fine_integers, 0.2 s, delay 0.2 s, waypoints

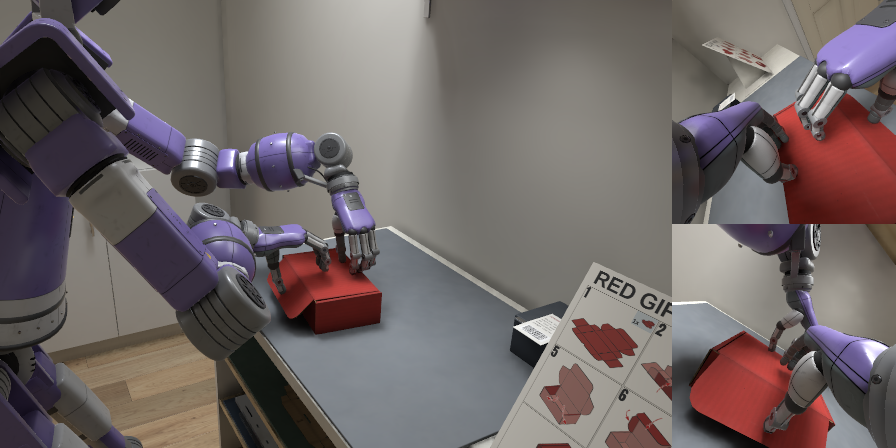R 437 3 903, 50 -1 -87, 87 -2 50, 74, tips 11 -12 122, 21 77 125, 4 77 125, -13 77 121. L 526 3 907, 0 0 -100, -9 100 0, 37, tips 16 -21 124, 21 -74 125, 4 -72 125, -12 -73 122. Base. Camera 90 -964 1411, 36 86 -37, 92 -38 2
43726,272,90342,19480,19027,5069,7366,1083,-1187,12210,2051,7671,12479,398,7685,12541,-1293,7743,12125,52634,271,90685,-1339,31366,42,3703,1551,-2128,12430,2107,-7415,12514,415,-7248,12516,-1217,-7320,12198,0,0,0

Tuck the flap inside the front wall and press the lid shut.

41946,318,90344,19452,19000,5096,6766,1051,-585,12387,2054,7659,12477,463,7626,12584,-1295,7731,12123,53631,296,90838,-1401,31391,56,4035,1529,-1996,12462,2105,-7497,12611,414,-7130,12485,-1219,-7312,12200,12,-35,0
